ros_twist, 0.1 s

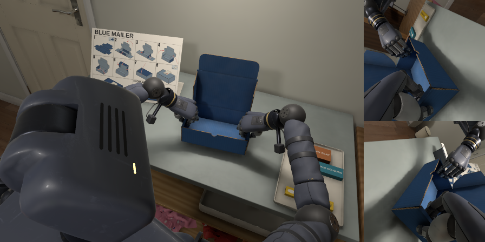R 664 -149 880, 41 5 -91, -13 99 0, 4, tips 15 37 125, 20 56 125, 3 57 126, -12 57 122, -28 53 109. L 637 83 881, 39 5 -92, -12 99 1, 4, tips 15 -33 125, 22 -52 126, 4 -53 125, -13 -52 122, -28 -48 109. Base. Camera -59 -184 1601, 67 28 -69, 40 -92 1

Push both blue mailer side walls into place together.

right_twist: {linear: {x: 0.002, y: 0.001, z: -0.065}, angular: {x: 0.00, y: 0.00, z: 0.00}}
right_gripper: {position: 0.000}
right_thumb: {thumb_x: 0.000, thumb_y: 0.000, thumb_z: 0.000}
right_index: {index_x: 0.000, index_y: 0.000, index_z: 0.000}
right_middle: {middle_x: 0.000, middle_y: 0.000, middle_z: 0.000}
right_ring: {ring_x: 0.000, ring_y: 0.000, ring_z: 0.000}
right_little: {little_x: 0.000, little_y: 0.000, little_z: 0.000}
left_twist: {linear: {x: 0.005, y: 0.001, z: -0.070}, angular: {x: 0.00, y: 0.00, z: 0.00}}
left_gripper: {position: 0.000}
left_thumb: {thumb_x: 0.000, thumb_y: 0.000, thumb_z: 0.000}
left_index: {index_x: 0.000, index_y: 0.000, index_z: 0.000}
left_middle: {middle_x: 0.000, middle_y: 0.000, middle_z: 0.000}
left_ring: {ring_x: 0.000, ring_y: 0.000, ring_z: 0.000}
left_little: {little_x: 0.000, little_y: 0.000, little_z: 0.000}
cmd_vel: {linear: {x: 0.000, y: 0.000}, angular: {z: 0.00}}
